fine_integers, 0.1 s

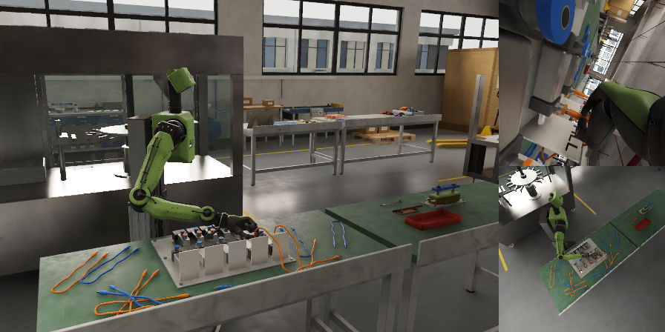R 518 -411 956, 79 -54 -28, 57 82 1, 0, tips 17 37 106, 19 54 108, 6 44 66, -10 40 59. Base. Camera 711 -1906 1629, -14 96 -24, 99 15 1
51818,-41055,95594,5635,17931,-4089,0,1740,3675,10598,1886,5387,10761,648,4377,6640,-988,4024,5871,0,0,0

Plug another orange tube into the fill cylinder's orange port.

51799,-41016,95554,5627,17958,-4075,0,2040,5875,9099,2386,3286,9162,650,4476,6323,-991,4201,5635,-1,0,-1
